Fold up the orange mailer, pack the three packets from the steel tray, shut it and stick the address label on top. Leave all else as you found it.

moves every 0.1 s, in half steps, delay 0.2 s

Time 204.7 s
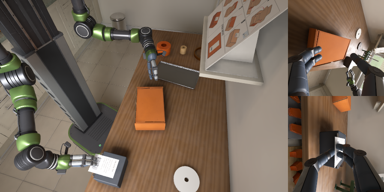C553 R435687300592537510537407501000t500492645i512507647m488508647e360623371 L507662403514574434515433427073t500546646i512456646m488456647e411622466

R484460502t500507497
R478446505i500493497
R474436505
R471428508
R473422514
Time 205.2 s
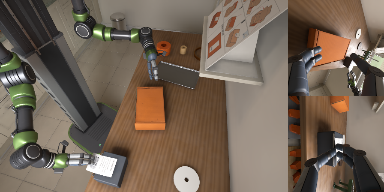C553 R434682300592537510537407501000t500494644i512507647m488506646e359623373 L507662403514574435515433427073t500546646i512456646m488456647e411622466

R480416523502498499500
R509420547502496499500
R548428574502492499500
R583444598500490500500
R604460612500488500500
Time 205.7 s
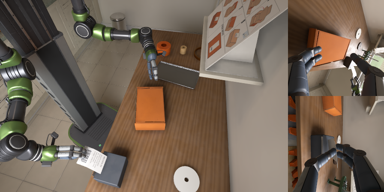C553 R430666304592537510537407501000t500494644i512507647m488506646e357622380 L507662403514574435515433427073t500546646i512456646m488456647e412622466

R612474616500488497500
R614486619500488497500
R616494620500488497500
R616496620502488499500
R614498619502488499500
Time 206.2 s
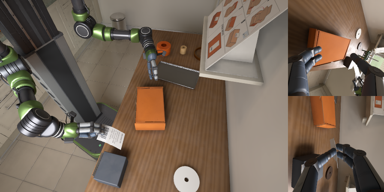C553 R450658326591537517537407504000t500494644i512507647m488506646e350622383 L507662403514574435515433427073t500546646i512456646m488456647e412622466

R612500616500488500500
R605506611500488500500
R597512600500490500500
R586518590500490497500
R577522582500492497500
